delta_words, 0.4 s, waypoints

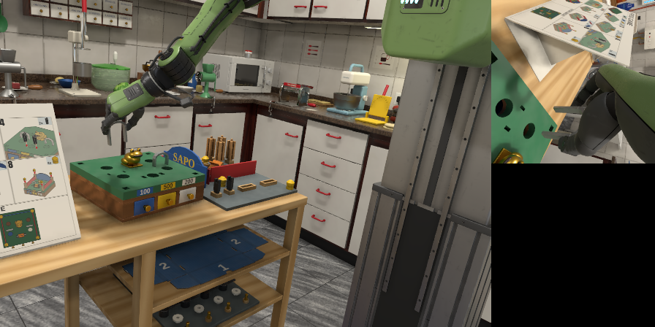R -297 223 950, -40 77 50, -70 10 -71, 28, tips 14 18 124, 15 76 125, 7 45 63, -10 43 56. Base. Camera 1225, 3 28 96, 99 -12 0

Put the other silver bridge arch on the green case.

R left 1 down 3 near 1 tipnear 1 tipright 2 close 15t503522495i503478495m500500500r500500500
